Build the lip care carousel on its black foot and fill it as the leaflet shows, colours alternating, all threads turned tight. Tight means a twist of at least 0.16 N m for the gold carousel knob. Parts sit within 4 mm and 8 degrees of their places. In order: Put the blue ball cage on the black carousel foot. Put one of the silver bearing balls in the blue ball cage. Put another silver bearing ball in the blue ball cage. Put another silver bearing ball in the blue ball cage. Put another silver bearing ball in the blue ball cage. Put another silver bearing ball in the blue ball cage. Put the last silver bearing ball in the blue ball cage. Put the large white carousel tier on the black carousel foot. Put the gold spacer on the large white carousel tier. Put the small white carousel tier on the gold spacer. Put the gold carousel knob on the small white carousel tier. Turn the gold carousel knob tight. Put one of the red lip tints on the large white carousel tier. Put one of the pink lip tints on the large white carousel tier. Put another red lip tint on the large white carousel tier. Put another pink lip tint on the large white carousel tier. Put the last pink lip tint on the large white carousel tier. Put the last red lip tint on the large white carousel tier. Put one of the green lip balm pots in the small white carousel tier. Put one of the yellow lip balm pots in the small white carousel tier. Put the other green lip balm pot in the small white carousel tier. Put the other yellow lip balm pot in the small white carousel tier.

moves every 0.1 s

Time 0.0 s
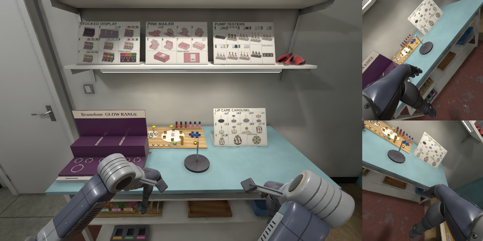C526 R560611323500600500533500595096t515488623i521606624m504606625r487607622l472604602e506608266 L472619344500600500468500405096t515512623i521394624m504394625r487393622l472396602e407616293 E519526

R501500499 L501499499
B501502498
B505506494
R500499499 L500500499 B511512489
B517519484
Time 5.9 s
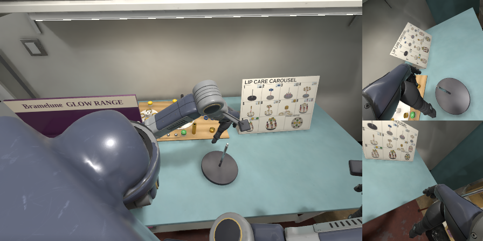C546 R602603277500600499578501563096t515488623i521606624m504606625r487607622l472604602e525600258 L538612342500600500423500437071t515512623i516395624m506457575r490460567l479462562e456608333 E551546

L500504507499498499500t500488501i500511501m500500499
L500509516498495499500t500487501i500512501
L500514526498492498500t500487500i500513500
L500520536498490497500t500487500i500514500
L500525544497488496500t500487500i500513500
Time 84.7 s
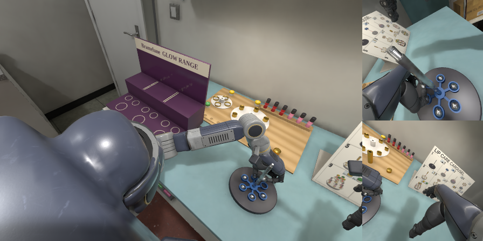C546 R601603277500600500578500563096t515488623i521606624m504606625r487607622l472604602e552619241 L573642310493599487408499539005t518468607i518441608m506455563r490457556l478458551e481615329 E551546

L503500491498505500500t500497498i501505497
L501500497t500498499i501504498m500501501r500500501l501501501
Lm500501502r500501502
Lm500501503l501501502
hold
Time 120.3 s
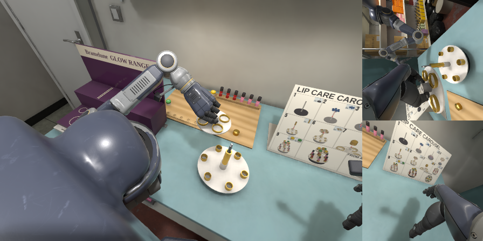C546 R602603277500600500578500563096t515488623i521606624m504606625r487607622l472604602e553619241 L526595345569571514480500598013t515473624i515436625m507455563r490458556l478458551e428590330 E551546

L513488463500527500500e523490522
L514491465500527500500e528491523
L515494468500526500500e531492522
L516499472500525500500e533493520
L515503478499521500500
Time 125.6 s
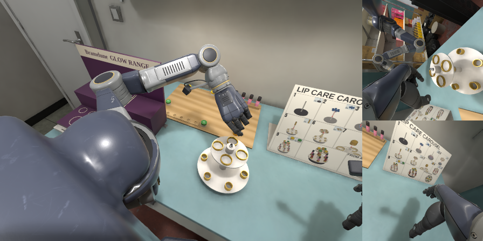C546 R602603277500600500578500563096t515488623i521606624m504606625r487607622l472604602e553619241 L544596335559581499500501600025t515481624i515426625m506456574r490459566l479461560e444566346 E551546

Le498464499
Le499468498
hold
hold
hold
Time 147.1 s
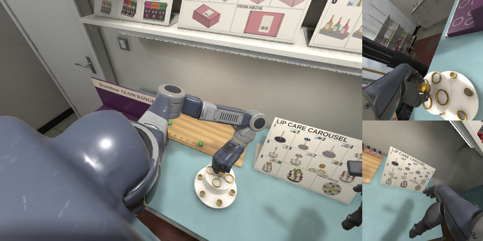C546 R601603277500600500578500563096t515488623i521606624m504606625r487607622l472604602e552619241 L537648324506598481587504549015t514473624i515432625m506455563r490457556l478458551e487580348 E551546

L500500499500499500500t500504500i500497500
L500500498500491500500t500505500i500497500
L499500498501481500500t501505500i500495500m500501505r500500503l501502502
L498499497502467501500m500502507r500501504l500501503e472507502
L498499497502454502500t501503501m500502508r500502507l501502506
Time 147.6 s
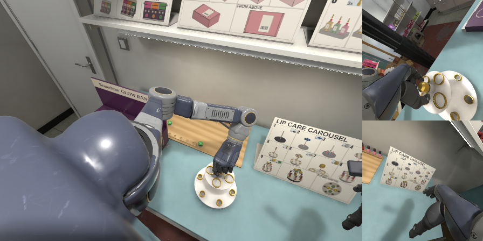C546 R601603277500600500578500563096t515488623i521606624m504606625r487607622l472604602e552619241 L537648324511598485569503572022t515479624i515427625m506457567r490458558l478459553e480582349 E551546

L498499497502449502500m500500506r500501504l500501503e453510498
L498499497502448502500m500499504r500499503l501502503
L499499497501448502500r500500502l501501503e450510490
L500499497500448502500r500500502
L500499497500448503500m500500501e456505485
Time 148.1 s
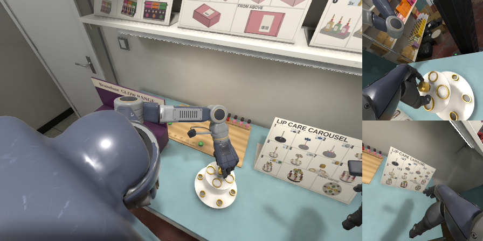C546 R601603277500600500578500563096t515488623i521606624m504606625r487607622l472604602e553619241 L537648323513599501478502597025t515481625i515426625m506456573r490459564l479461559e453587344 E551546

L501499497499448503500r500501501
L501499497499451502500r500501501e466498486
L500499497499454502500e472507483
L500499497498455502500r500500501e477530472
L501499498498455501500e485539468
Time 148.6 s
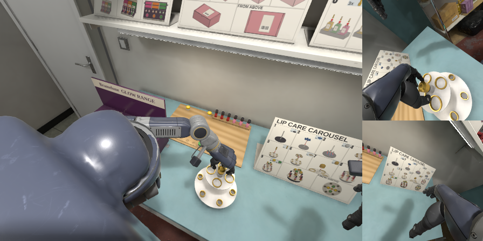C546 R602603277500600500578500563096t515488623i521606624m504606625r487607622l472604602e553619241 L537648323504600507409501541025t515481625i515425625m506457574r490460565l479461559e436593334 E551546

L500499498498453501500
L500500498498451501500
L501499499498449500500
L501499500498447500500
L500499500498451500500e534541467
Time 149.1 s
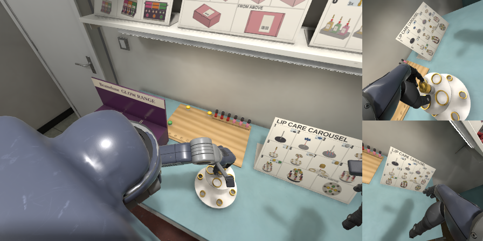C546 R602603277500600500578500563096t515488623i521606624m504606625r487607622l472604602e553619241 L538647323500600501418501442025t515481625i515425625m506457574r490459566l479461559e440618314 E551546

L499500498498460500500
L498501498499472500500
L498502498500487501500
hold
hold
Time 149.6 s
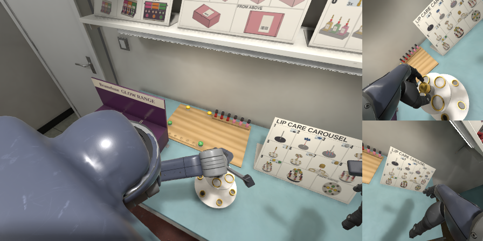C546 R602603277500600500578500563096t515488623i521606624m504606625r487607622l472604602e552619241 L537647323500600500442500418025t515481625i515425625m506457574r490459566l479461559e449627305 E551546

hold
hold
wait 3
Lt500494500i500505500
hold
Lt500494500i500505500
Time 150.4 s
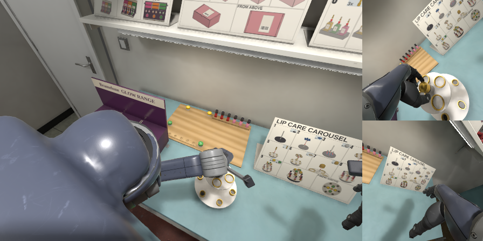C546 R602603277500600500578500563096t515488623i521606624m504606625r487607622l472604602e552619241 L537647323500600500442500418021t515478625i515428625m506457574r490459566l479461559e449627305 E551546

Lt500494500i500505500
Lt500495500i500505500
L500500499t500499500i500505500
Lt500496499i500504499
Lt501489497i501510497m500500498r500500498l500499499
Lt501482494i502515495m500500497r500500497l500500497
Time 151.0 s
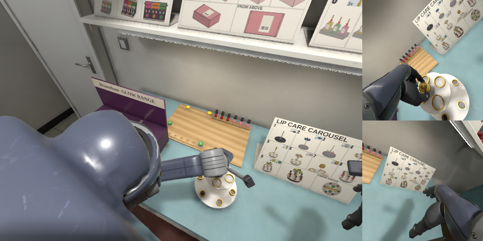C546 R602603277500600500578500563096t515488623i521606624m504606625r487607622l472604602e552619241 L538648323500600500442500419013t515473625i515433625m506457574r490459566l479461559e449627305 E551546

Lt501481494i502516495m500500497
L499500498500503500500i502516495m500500497r500500497l501500497
L499499498500511500500m500500497r500500497
L500499499500523500500i503517495m500500497l501499498
L500500499500537500500m500500497r500500497l500500498
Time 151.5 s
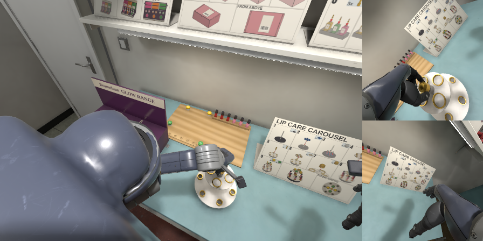C546 R602603277500600500578500563096t515488623i521606624m504606625r487607622l472604602e552619241 L537648323499600500423499436012t515472624i515434625m506456568r490460561l479461555e444623310 E551546

L499500499500546500500
L499500499499548500500t502482495m500500497r500499497l500500498
L499500498499548500500
L499500498499547499500m500500497r500499498l500499499
L499500499499546499500e510465531
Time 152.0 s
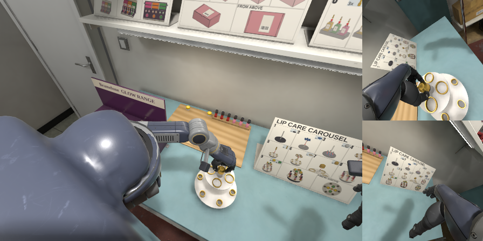C546 R602603277500600500578500563096t515488623i521606624m504606625r487607622l472604602e552619241 L537648323499600500402499521012t515471624i515433625m507456564r490459557l479460552e434597331 E551546

L500499499500546499500m500499498r499499498l500499499
L500499498500547500500
L500500498500548500500
L500499498499549500500r500499499l500499499
L499499498500549500500e547492518
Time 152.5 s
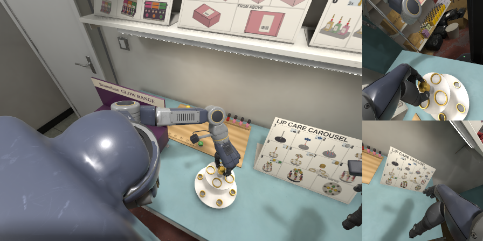C546 R602603277500600500578500563096t515488623i521606624m504606625r487607622l472604602e553619241 L537647323500600500448500585012t516471624i515433625m507455563r490458556l478459551e451590342 E551546

L499499498500549500500
L499499498500549500500e551488513
L499499498501549500500
L499499498501549500500e549486505
L499499498500548501500
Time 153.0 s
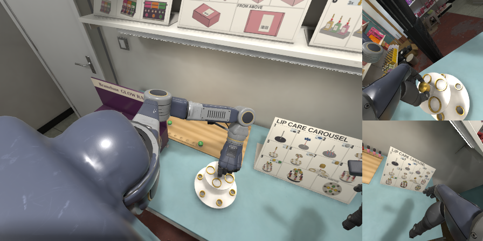C546 R601603277500600500578500563096t515488623i521606624m504606625r487607622l472604602e552619241 L537647323501600500546500589012t515472624i515433625m507455563r490457556l478458550e476584348 E551546

L499499498501548501500e544487498
L499499498501546500500e538477499
L499499498500539500500e533477498
L499499499500528500500
L499499499500514500500
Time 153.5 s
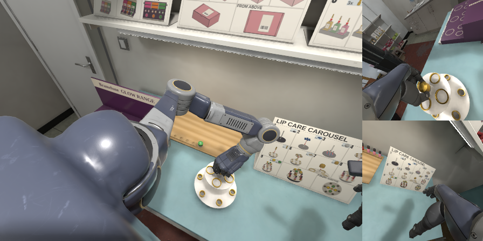C546 R601603277500600500578500563096t515488623i521606624m504606625r487607622l472604602e552619241 L537648323500600500592500538013t516472624i515434625m507455563r490457556l478458550e493575347 E551546

hold
hold
hold
L499499499501501500500t500488497i502511497
Lt500497499i500503499
L499499499500500500500t500501500i500499500
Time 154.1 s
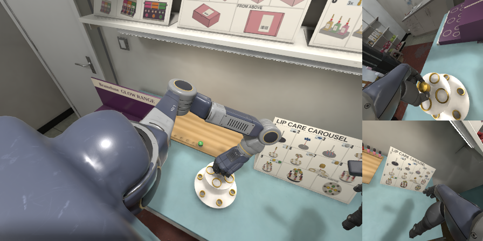C546 R601603277500600500578500563096t515488623i521606624m504606625r487607622l472604602e552619241 L537648323500600500593500536013t515473624i515433625m507455563r490457556l478458550e494575347 E551546

L499499499500498500500t500502500i500498500
L499499499500491500500t500503500i500497500
L499499499500482500500t500506500i500495500m500500501r500500501l500500501e492502502
L499500499500469500500t500506500i500495500m500501505r500501504l500501503
L500500499500458500500m500502507r500503505l501503504e471510504
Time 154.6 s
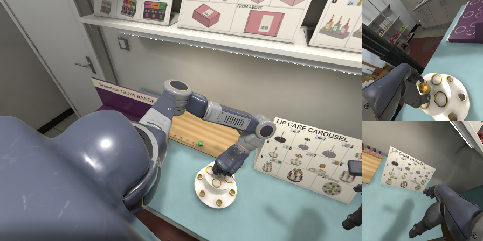C546 R601603277500600500578500563096t515488623i521606624m504606625r487607622l472604602e552619241 L537647323500600500579500561022t515479625i515428625m507456564r490458557l478459552e490576348 E551546

L500500498500452499500t500502500m500502507r500502506l500501504
L500499499500452499500m500500506r500501503l501501502e459511502
L499499499500452500500m500499504r500500502l500500502
L499499498500452500500m500499503r500500502e454509497
L500499498500452499500l500500502
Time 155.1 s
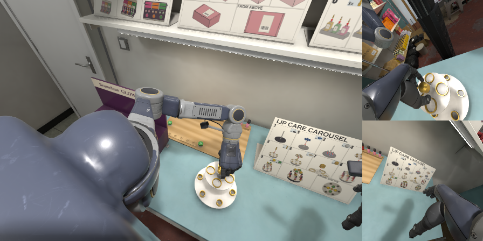C546 R601603277500600500578500563096t515488623i521606624m504606625r487607622l472604602e552619241 L537648323500600500509500600024t515481625i515426625m507457573r490460562l478461556e467583348 E551546

L500499499500452500500r500500502e452507490
L500499498500452500500r500500502l501500502
L499499498500452500500r500500502e457501486
L499499498500455499500l501500502
L500499499500458499500e473493490
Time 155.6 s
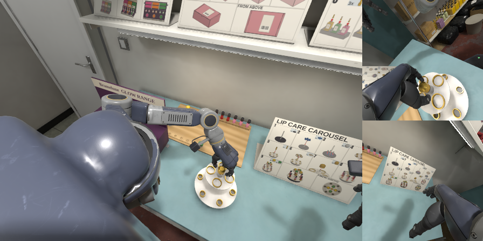C546 R602603277500600500578500563096t515488623i521606624m504606625r487607622l472604602e553619241 L537648323500600500421500561025t515481625i515426625m507457574r490460566l479461559e443584342 E551546

L500500498500460500500l500500501e478504487
L500500498500461500500e482520482
L501499497500461500500
L500499498500459500500e494541474
L500500499501457500500
